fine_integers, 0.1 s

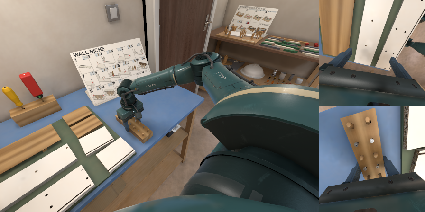R 498 -308 819, 0 0 -100, 0 100 0, 60. L 545 171 966, 0 0 -100, -100 -7 0, 110. Base. Head -46 41. Camera 87 -61 1348, 52 -54 -66, -72 -69 0
49822,-30801,81907,-3,-31386,32,5972,54541,17097,96648,-22923,21462,14,10961,0,0,0,-8085,7224

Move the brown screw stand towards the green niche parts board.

49824,-30801,81707,-2,-31386,32,7572,54557,17086,96645,-22923,21465,21,10961,-12,2,0,-8083,7224
